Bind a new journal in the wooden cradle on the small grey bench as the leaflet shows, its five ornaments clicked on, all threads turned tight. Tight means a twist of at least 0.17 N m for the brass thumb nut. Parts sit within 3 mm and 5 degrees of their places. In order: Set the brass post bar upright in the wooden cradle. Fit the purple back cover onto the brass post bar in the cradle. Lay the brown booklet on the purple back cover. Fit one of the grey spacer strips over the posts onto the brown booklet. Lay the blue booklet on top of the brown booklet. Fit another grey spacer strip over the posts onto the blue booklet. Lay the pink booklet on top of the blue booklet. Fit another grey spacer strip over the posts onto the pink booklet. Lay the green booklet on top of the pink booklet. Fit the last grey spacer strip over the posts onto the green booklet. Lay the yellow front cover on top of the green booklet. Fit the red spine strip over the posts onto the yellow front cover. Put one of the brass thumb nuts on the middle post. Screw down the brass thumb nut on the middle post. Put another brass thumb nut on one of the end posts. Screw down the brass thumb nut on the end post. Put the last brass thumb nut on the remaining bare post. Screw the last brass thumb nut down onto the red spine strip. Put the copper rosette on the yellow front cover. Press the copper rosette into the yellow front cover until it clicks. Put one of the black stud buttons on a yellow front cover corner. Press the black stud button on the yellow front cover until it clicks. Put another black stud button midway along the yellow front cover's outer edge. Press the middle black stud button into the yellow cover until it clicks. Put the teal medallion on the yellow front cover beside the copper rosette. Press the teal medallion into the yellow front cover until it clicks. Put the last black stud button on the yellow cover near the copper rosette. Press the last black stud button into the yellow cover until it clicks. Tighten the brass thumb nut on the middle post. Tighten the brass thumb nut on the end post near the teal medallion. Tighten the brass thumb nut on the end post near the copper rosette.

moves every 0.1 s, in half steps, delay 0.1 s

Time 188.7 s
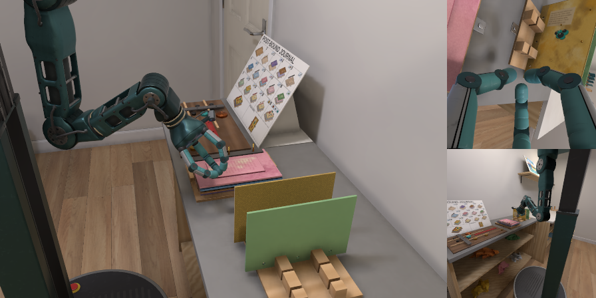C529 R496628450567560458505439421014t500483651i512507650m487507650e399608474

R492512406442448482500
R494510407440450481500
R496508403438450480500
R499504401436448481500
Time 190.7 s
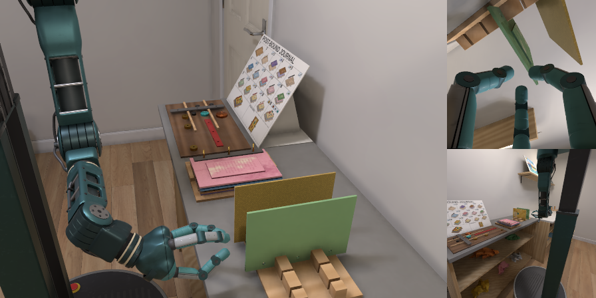C529 R497630393597500525487413548024t500479652i517510652m482510653e417605449

R502504496500500500500
hold
hold
R503500504
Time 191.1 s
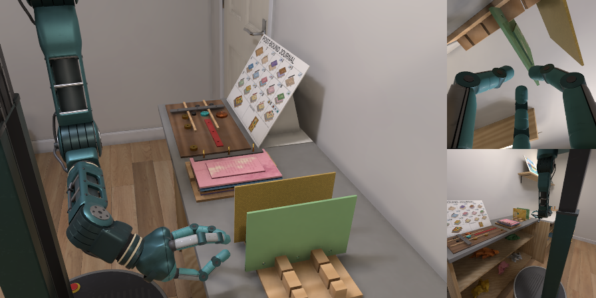C529 R498631393597500525487413548024t500479652i517510652m482510653e417605449

R520498508
R539498511
R547498513
R545498512
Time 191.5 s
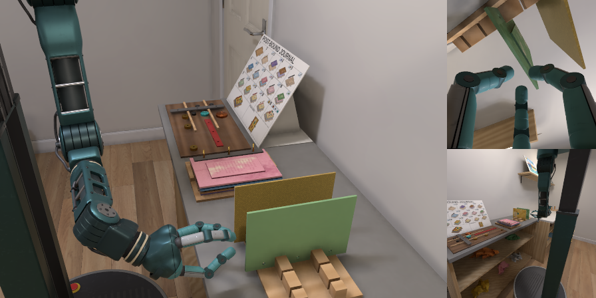C529 R502630394597500525487413548024t500479652i517510652m482510653e418605449

R543498513
R539498511
R524500506
R508500502
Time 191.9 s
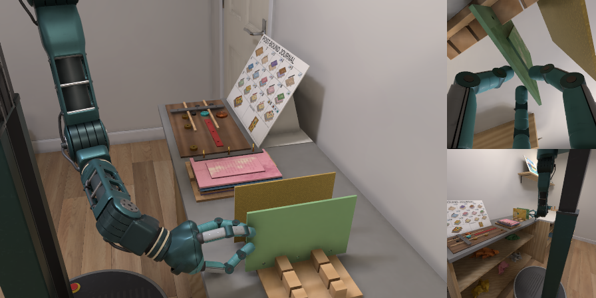C529 R511630397597500525487413548024t500479652i517510652m482510653e422605449

hold
hold
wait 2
R498498499
hold
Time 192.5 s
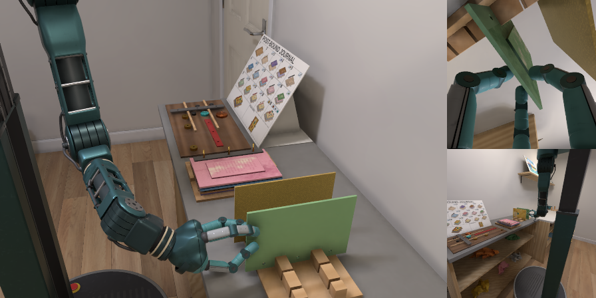C529 R512630397597500525488413548024t500479652i517510652m482510653e422605448

hold
hold
Rt500505500i496498500m505497500
hold
Rt500505500i496497500m505497500
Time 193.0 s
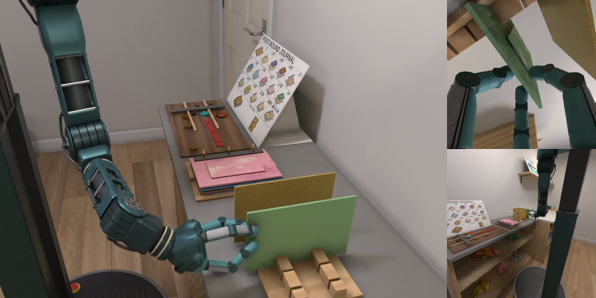C529 R511630397597500525488413548023t500480652i517510652m483510653e422605449

Rt500505500i496497500m505497500
Rt500505500i496497500m505497500
Rt500505500i495497500m505497500
Rt500505500i499500500m505497500
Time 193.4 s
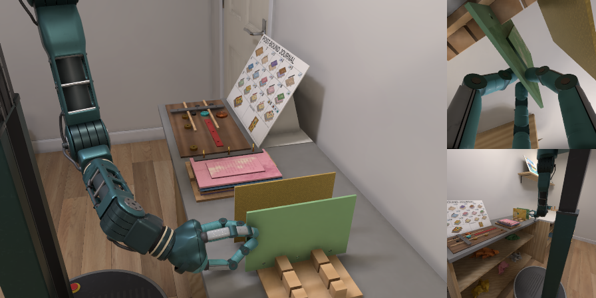C529 R511630397597500525488413548010t500487653i512507653m489506653e422605449

Rt500506500m501499499
Rt500506500
Rt500506496i489494494m509495494
Rt500516489i474485483m523486484
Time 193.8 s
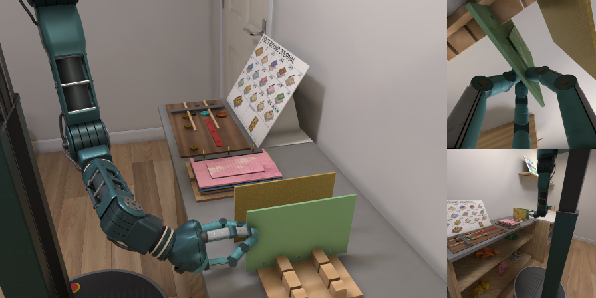C529 R511630397597500525488413548005t500492654i513508654m491505653e422605449

Rt500526480i464479469m534480470
Rt500528479i462478466m535480467
hold
hold
R499456502499500497500
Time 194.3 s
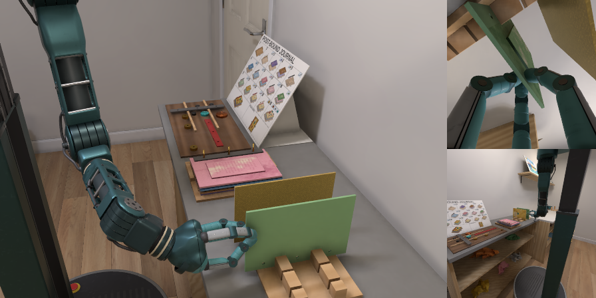C529 R511630397597500525487413548000t500494651i511506652m495503651e422605448

R501412503500500496500
R499388502501500494500
R500386500502498492500
R500388500503498490500
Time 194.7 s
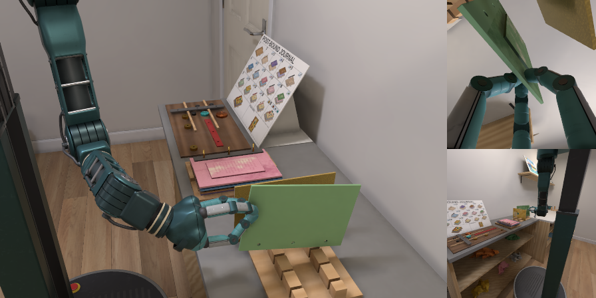C529 R511612398597497525485413548000t500494651i511506652m495503651e421605450

R501392503505500491500
R497402510508500493500
R493416523514498494500
R482450553530496498500
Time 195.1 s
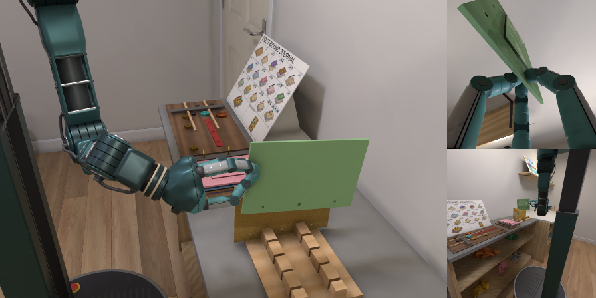C529 R511591399597492524481412544000t500494651i511506652m495503651e422604447

R471486582548494502500
R463520603558494505500
R461540611561494509500
R461556611562494511500
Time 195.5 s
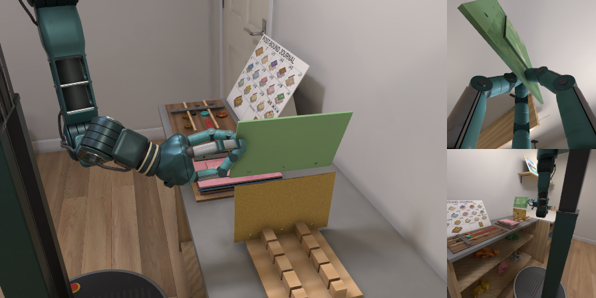C529 R505589416596486523483402512000t500494651i511506652m495503651e418607455

R461564606559496512500
R461568602556496513500
R464570601555496515500
R464572601557496516500
